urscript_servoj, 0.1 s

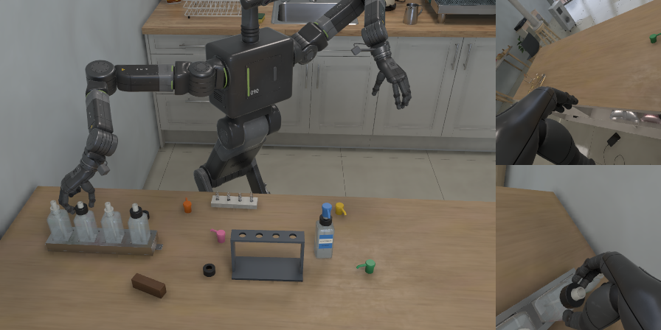R joints 76 119 -90 100 57 -75 91, 137 -740 1027, 0 1 -100, -19 -98 -1, 41, tips 15 17 125, 24 73 125, 6 72 126, -10 43 56, -22 41 51. L joints -16 124 28 125 90 -55 58, 405 275 1188, 0 0 -100, -100 0 0, 96, tips 15 12 123, 21 -106 124, 4 -106 125, -13 -107 122, -28 -104 102. Torso joints 374. Base. Camera 1427 -980 2014, -68 45 -57, 57 82 -2
servoj([1.3284, 2.0794, -1.5672, 1.7531, 0.9898, -1.3106, 1.5940]) # right
rq_move(147) # right
set_thumb([0.015, 0.017, 0.125]) # right
set_index([0.024, 0.073, 0.125]) # right
set_middle([0.006, 0.072, 0.126]) # right
set_ring([-0.010, 0.043, 0.056]) # right
set_little([-0.022, 0.041, 0.051]) # right
servoj([-0.2726, 2.1606, 0.4827, 2.1902, 1.5717, -0.9526, 1.0174]) # left
rq_move(0) # left
set_thumb([0.015, 0.012, 0.123]) # left
set_index([0.021, -0.106, 0.124]) # left
set_middle([0.004, -0.106, 0.125]) # left
set_ring([-0.013, -0.107, 0.122]) # left
set_little([-0.028, -0.104, 0.102]) # left
set_torso([0.374])
set_base([0.000, 0.000, 0.0000])

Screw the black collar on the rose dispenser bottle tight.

servoj([1.3267, 2.1944, -1.6020, 1.7629, 1.0911, -0.9484, 1.1045]) # right
rq_move(144) # right
set_thumb([0.015, 0.018, 0.125]) # right
set_index([0.024, 0.074, 0.125]) # right
set_middle([0.006, 0.075, 0.126]) # right
set_ring([-0.010, 0.041, 0.060]) # right
set_little([-0.021, 0.039, 0.056]) # right
servoj([-0.2743, 2.1616, 0.4832, 2.1892, 1.5715, -0.9516, 1.0175]) # left
